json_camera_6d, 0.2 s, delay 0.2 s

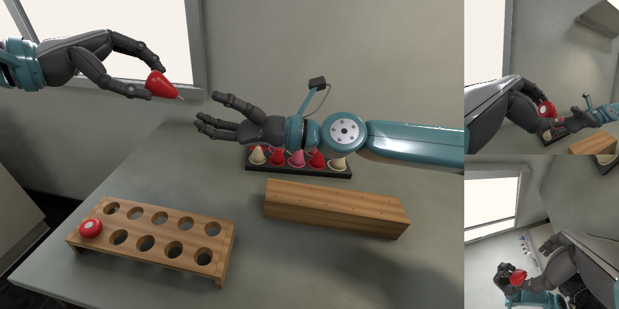R -39 -79 389, -87 -34 -34, -45 29 84, 66, tips 16 6 125, 21 87 126, 4 87 126. L -129 -117 346, 85 41 33, -24 86 -45, 33, tips 15 -21 124, 24 -69 125, 6 -69 125. Base. Head -16 38. Camera 441, 0 -79 -61
{"right": {"position": [-0.039, -0.079, 0.389], "rotation": [0.190, -0.892, 0.411, -0.447, 0.294, 0.845], "gripper": 0.066, "thumb": [0.016, 0.006, 0.125], "index": [0.021, 0.087, 0.126], "middle": [0.004, 0.087, 0.126]}, "left": {"position": [-0.129, -0.117, 0.346], "rotation": [0.470, -0.309, -0.827, -0.235, 0.859, -0.454], "gripper": 0.033, "thumb": [0.015, -0.021, 0.124], "index": [0.024, -0.069, 0.125], "middle": [0.006, -0.069, 0.125]}, "base": [0.000, 0.000, 0.000], "head": [-0.281, 0.662]}

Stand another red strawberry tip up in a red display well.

{"right": {"position": [-0.059, -0.084, 0.376], "rotation": [0.231, -0.862, 0.451, -0.468, 0.308, 0.829], "gripper": 0.066, "thumb": [0.016, 0.006, 0.125], "index": [0.021, 0.087, 0.126], "middle": [0.004, 0.087, 0.126]}, "left": {"position": [-0.129, -0.117, 0.346], "rotation": [0.470, -0.309, -0.827, -0.235, 0.859, -0.454], "gripper": 0.018, "thumb": [0.016, -0.037, 0.120], "index": [0.023, -0.060, 0.123], "middle": [0.006, -0.060, 0.122]}, "base": [0.000, 0.000, 0.000], "head": [-0.283, 0.660]}
